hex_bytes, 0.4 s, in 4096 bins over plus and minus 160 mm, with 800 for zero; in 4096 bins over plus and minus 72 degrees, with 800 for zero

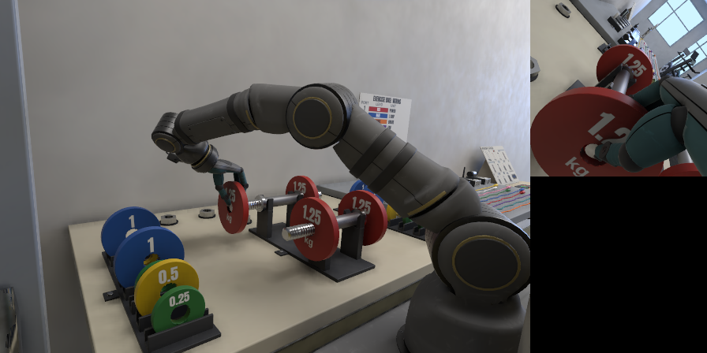R -65 185 711, 21 97 15, 79 -26 55, 10, tips 12 24 105, 19 46 105, 6 46 105. Base. Camera 301, 1 18 98, 100 -4 0

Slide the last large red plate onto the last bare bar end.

80681F7B6800800800FFF8017F680D800800800800800800800800800
